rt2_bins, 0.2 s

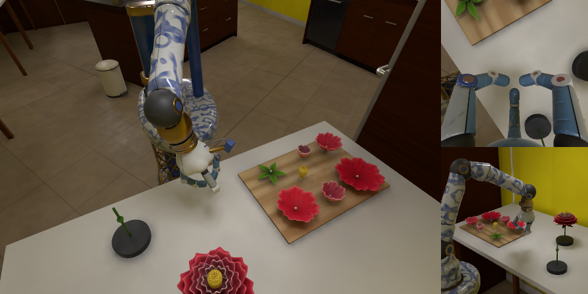R 531 31 124, 11 30 -95, 66 -74 -16, 19, tips 0 -17 132, 15 9 132, -15 9 132. Base. Camera 902 -59 619, -69 22 -69, 33 94 -3

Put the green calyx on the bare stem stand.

0 124 161 113 118 138 144 221 128 128 128 128 128 128 128 128 128 128 128 128
